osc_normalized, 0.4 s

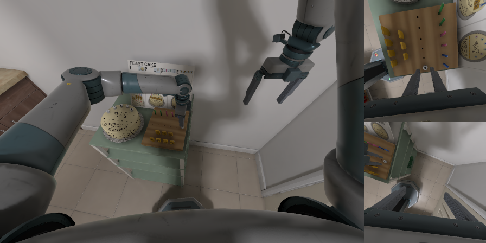R 491 -348 332, -1 0 -100, 0 -100 0, 128. L 581 -30 91, 0 0 -100, 98 -22 0, 34. Base. Camera 130 -5 713, 59 -3 -81, -6 -100 0

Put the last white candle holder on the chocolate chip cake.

[0.000, 0.000, 0.000, 0.000, 0.000, 0.000, -1.00, 0.000, 0.003, -0.222, 0.000, 0.000, 0.000, 0.47, 0.000, 0.000, 0.000]
